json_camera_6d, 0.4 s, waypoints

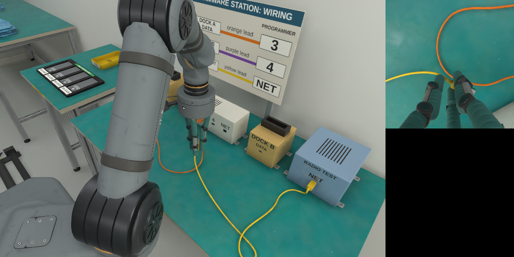R 11 59 767, 1 80 60, -76 -39 53, 18. Base. Camera 611, 0 -77 -64
{"arm": {"position": [0.011, 0.059, 0.767], "rotation": [-0.654, 0.462, -0.600, -0.757, -0.385, 0.528], "gripper": 0.018}, "base": [0.000, 0.000, 0.000]}

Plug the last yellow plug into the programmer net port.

{"arm": {"position": [0.049, 0.036, 0.820], "rotation": [-0.906, 0.243, -0.345, -0.422, -0.565, 0.709], "gripper": 0.000}, "base": [0.000, 0.000, 0.000]}
